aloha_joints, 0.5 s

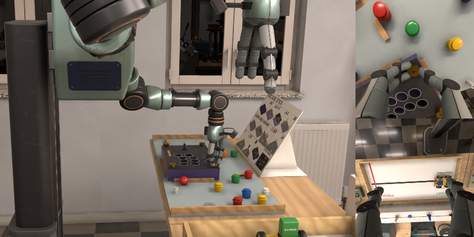R joints 28 97 125 -67 109 127, 330 -399 534, 0 0 -100, 0 100 0, 126, tips 0 -75 146, 12 74 147, -12 74 147. L joints 9 36 75 36 -87 50, 449 492 79, 0 0 -100, -52 -85 0, 13, tips 0 15 144, 12 -15 145, -12 -15 145. Torso joints 906. Base. Camera 101 -1175 649, 12 97 -23, 99 -12 2
[0.157, 0.634, 1.310, 0.627, -1.518, 0.871, 0.10, 0.000, 0.015, 0.144, 0.012, -0.015, 0.145, -0.012, -0.015, 0.145, 0.496, 1.701, 2.188, -1.171, 1.899, 2.221, 1.00, 0.000, -0.075, 0.146, 0.012, 0.074, 0.147, -0.012, 0.074, 0.147, 0.906, 0.000, 0.000, 0.000]

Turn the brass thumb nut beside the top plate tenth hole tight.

[0.155, 0.644, 1.303, 0.641, -1.508, -0.303, 0.00, 0.000, -0.006, 0.134, 0.012, 0.000, 0.140, -0.012, 0.001, 0.139, 0.488, 1.714, 2.188, -1.167, 1.887, 2.217, 1.00, 0.000, -0.075, 0.146, 0.012, 0.074, 0.147, -0.012, 0.074, 0.147, 0.906, 0.000, 0.000, 0.000]
